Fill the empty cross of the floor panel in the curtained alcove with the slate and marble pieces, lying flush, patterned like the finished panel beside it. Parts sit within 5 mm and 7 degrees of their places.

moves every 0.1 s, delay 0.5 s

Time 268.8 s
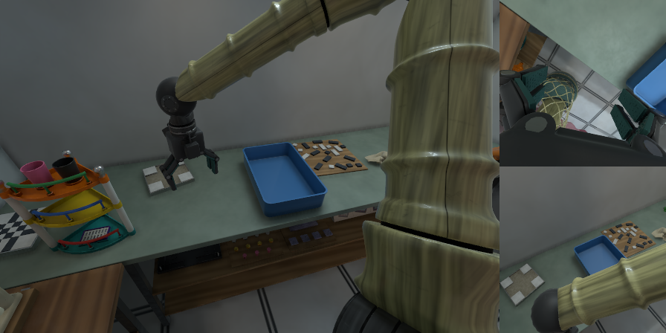C537 R464600368501600500582500557112e568485350

hold
B500500497
B501500490
B502500480
R501500500 B503500470
B504500461
B505500452
R501499500 B506500444
B507500437
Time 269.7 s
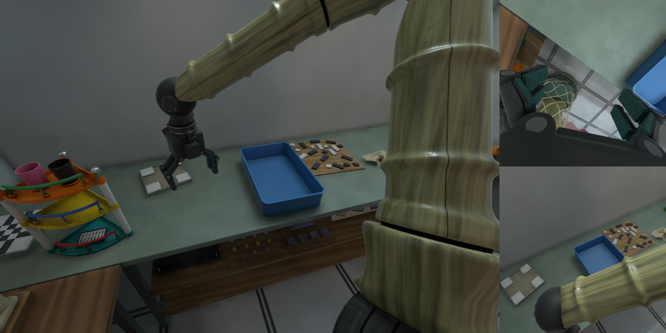C537 R464600368501600500582499557112e567485351

B507500431
B508500427
R500500499 B508499423
B508499420
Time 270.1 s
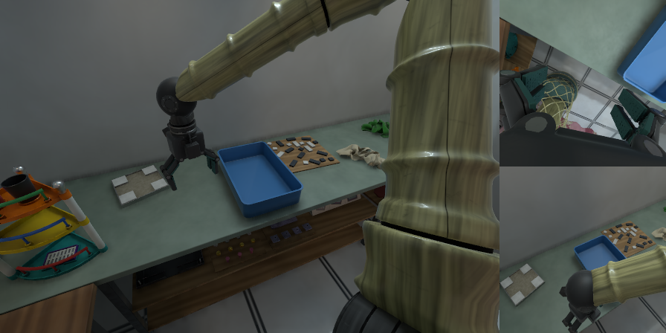C537 R464600368501600500582500557112e565485351

B508499420
R501499499 B509499420
B509499421
B508499424
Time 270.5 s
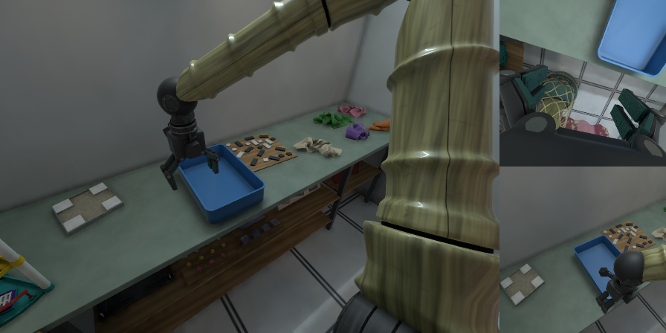C537 R464600368501600500582500557112e569486350

B507499428
B507500434
B506500440
R498500500 B506500446
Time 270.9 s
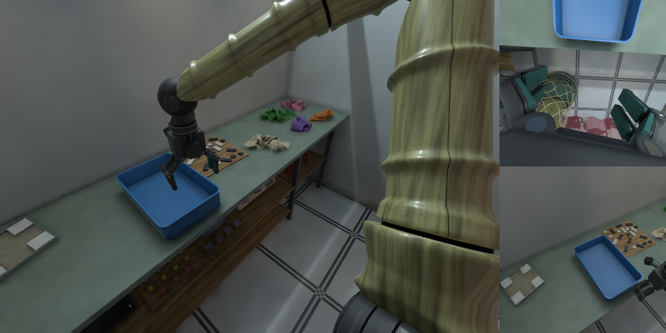C537 R464600368501600500582500557112e569486350

B505500454
R499500499 B504500463
R498500499 B503500472
B502500483
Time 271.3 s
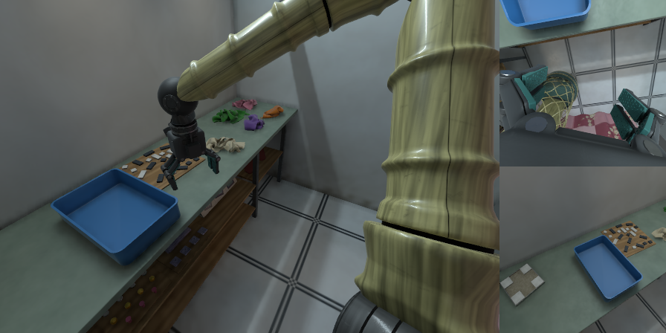C537 R464600368500600499582500557112e569486350

R498500499
B504500505
B512500517
B522500530
